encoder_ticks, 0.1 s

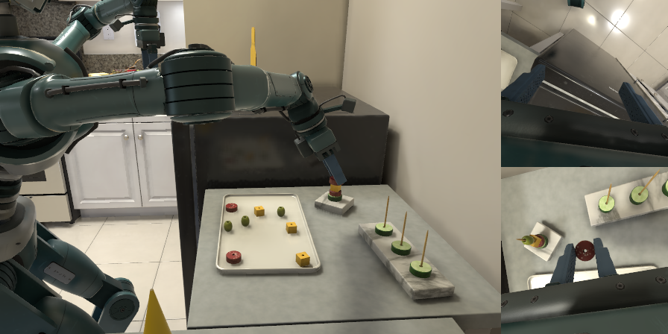R joints 103 44 -109 87 -107 66 65, 619 -283 136, 47 -14 -87, -29 -96 -1, 28. L joints 137 57 -103 119 125 -101 62, 329 229 308, 0 0 -100, 0 100 0, 110. Torso joints 340. Base. Camera 151 -891 430, 38 86 -35, 92 -40 0
3215,2549,813,3034,827,2802,2792,28,3607,2702,871,3403,3467,896,2756,110,340,0,0,2048

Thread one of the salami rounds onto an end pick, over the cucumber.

3206,2587,825,2974,855,2774,2680,27,3607,2702,871,3403,3467,896,2755,110,340,0,0,2048
